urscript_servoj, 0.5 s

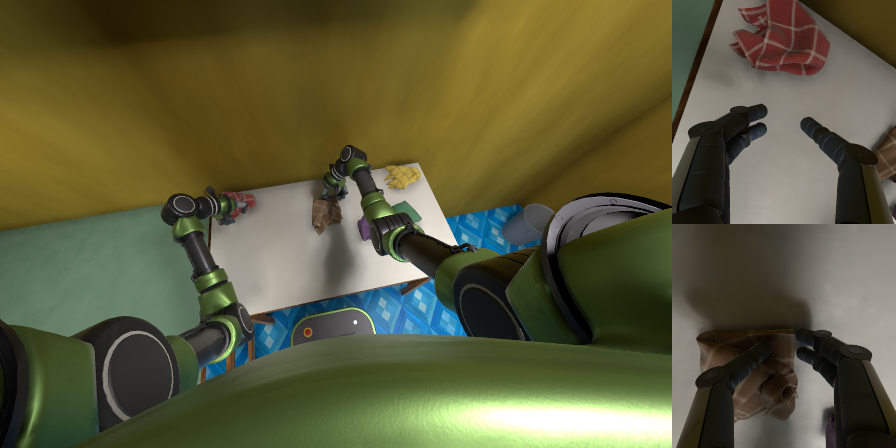R joints -4 31 54 40 -86 88, 644 -112 22, 0 0 -100, 6 -100 0, 26, tips 0 -22 146, 12 21 147, -12 21 147. L joints 18 7 102 47 -90 97, 573 276 116, 29 -4 -96, 35 -93 14, 36, tips 0 27 146, 12 -26 146, -12 -26 147. Torso joints 647. Base. Head -11 63. Camera 97 -11 853, 44 -9 -89, -19 -98 0
servoj([-0.0672, 0.5481, 0.9503, 0.6998, -1.5073, 1.5298]) # right
rq_move(202) # right
set_thumb([0.000, -0.022, 0.146]) # right
set_index([0.012, 0.021, 0.147]) # right
set_middle([-0.012, 0.021, 0.147]) # right
servoj([0.3101, 0.1304, 1.7824, 0.8197, -1.5682, 1.6868]) # left
rq_move(182) # left
set_thumb([0.000, 0.027, 0.146]) # left
set_index([0.012, -0.026, 0.146]) # left
set_middle([-0.012, -0.026, 0.147]) # left
set_torso([0.647])
set_base([0.000, 0.000, 0.0000])
set_head([-0.1917, 1.0984])

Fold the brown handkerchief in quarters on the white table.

servoj([-0.0666, 0.5529, 0.9236, 0.7009, -1.4908, 1.5152]) # right
rq_move(203) # right
set_thumb([0.000, -0.022, 0.145]) # right
rq_move(181) # left
set_index([0.012, -0.027, 0.147]) # left
set_middle([-0.012, -0.027, 0.146]) # left
set_base([0.000, 0.000, -0.0001])
set_head([-0.1933, 1.0984])
